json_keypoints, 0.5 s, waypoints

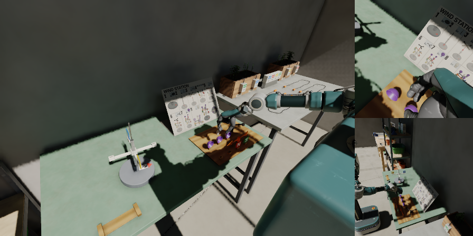R 505 -336 145, -3 18 -98, 97 23 1, 20, tips 14 29 124, 24 64 126, 6 64 125, -10 40 66, -21 39 59. Base. Camera 88 270 683, 67 -49 -56, -58 -81 2
{"arm": {"points": [508.5, -358.6, 262.8, 485.1, -341.0, 144.7, 524.1, -331.9, 145.1], "thumb": [14.4, 29.2, 124.1], "index": [24.0, 64.1, 125.5], "middle": [6.2, 64.3, 125.3], "ring": [-10.1, 40.1, 65.9], "little": [-21.2, 39.4, 59.2]}, "base": [0.0, 0.0, 0.000]}

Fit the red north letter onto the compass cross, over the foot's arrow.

{"arm": {"points": [450.0, -478.5, 205.8, 430.6, -438.4, 92.5, 470.8, -438.6, 92.7], "thumb": [14.5, 29.1, 124.0], "index": [23.2, 64.7, 125.5], "middle": [6.1, 64.3, 125.3], "ring": [-10.2, 40.7, 65.3], "little": [-20.9, 39.4, 59.2]}}
